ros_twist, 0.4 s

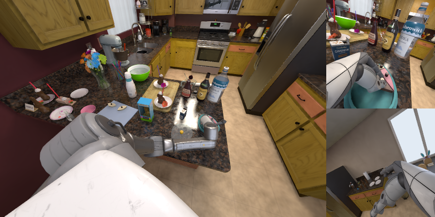R 442 -396 667, 89 20 -42, 27 -95 13, 104, tips 9 -10 133, 25 112 135, 7 113 135, -11 113 131. L 735 139 42, 69 -25 -68, -34 -94 0, 1, tips 16 -38 134, 17 -62 136, 7 -47 74, -11 -44 66. Base. Head 43 45. Camera 113 53 700, 51 48 -71, 69 -73 0

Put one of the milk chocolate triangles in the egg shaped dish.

right_twist: {linear: {x: 0.000, y: 0.000, z: 0.000}, angular: {x: 0.00, y: 0.00, z: 0.00}}
right_gripper: {position: 0.104}
right_thumb: {thumb_x: 0.000, thumb_y: 0.000, thumb_z: 0.000}
right_index: {index_x: 0.000, index_y: 0.000, index_z: 0.000}
right_middle: {middle_x: 0.000, middle_y: 0.000, middle_z: 0.000}
right_ring: {ring_x: 0.000, ring_y: 0.000, ring_z: 0.000}
left_twist: {linear: {x: 0.006, y: 0.002, z: -0.001}, angular: {x: 0.00, y: 0.00, z: 0.00}}
left_gripper: {position: 0.000}
left_thumb: {thumb_x: 0.001, thumb_y: 0.003, thumb_z: 0.000}
left_index: {index_x: 0.000, index_y: 0.000, index_z: 0.000}
left_middle: {middle_x: 0.000, middle_y: 0.000, middle_z: 0.000}
left_ring: {ring_x: 0.000, ring_y: 0.000, ring_z: 0.000}
cmd_vel: {linear: {x: 0.000, y: 0.000}, angular: {z: 0.000}}
head: {pan: 0.00, tilt: 0.00}
